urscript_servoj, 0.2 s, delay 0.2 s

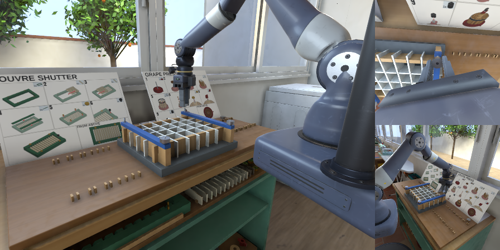R joints -19 53 65 0 62 -18, 585 177 141, 0 0 -100, 59 -81 0, 26. Torso joints 513. Base. Camera -229 542 317, 87 -40 -29, -42 -91 2
servoj([-0.3254, 0.9232, 1.1421, -0.0016, 1.0800, -0.3079])
rq_move(194)
set_torso([0.513])
set_base([0.000, 0.000, 0.0000])

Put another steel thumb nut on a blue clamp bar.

servoj([-0.3220, 0.9333, 1.1484, -0.0017, 1.0636, -0.3112])
rq_move(254)
